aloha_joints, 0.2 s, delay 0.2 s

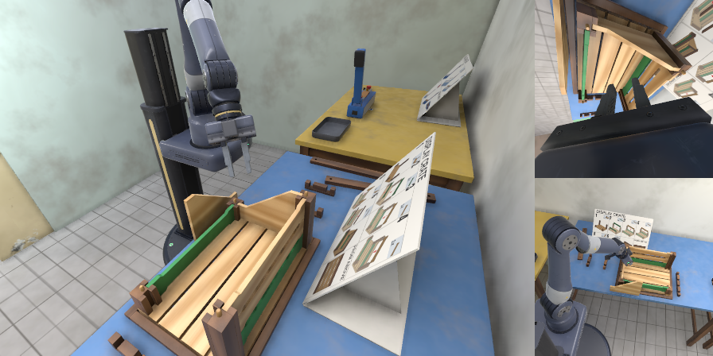R joints 39 19 105 -3 24 19, 419 -301 968, 40 -35 -85, 80 58 13, 30. Torso joints 460. Base. Camera 735 -723 1293, -41 72 -56, 88 48 -3
[0.688, 0.328, 1.837, -0.047, 0.420, 0.327, 0.28, 0.460, 0.000, 0.000, 0.000]

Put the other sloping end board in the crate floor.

[0.679, 0.310, 1.876, -0.314, 0.432, 0.033, 0.28, 0.460, 0.000, 0.000, 0.000]
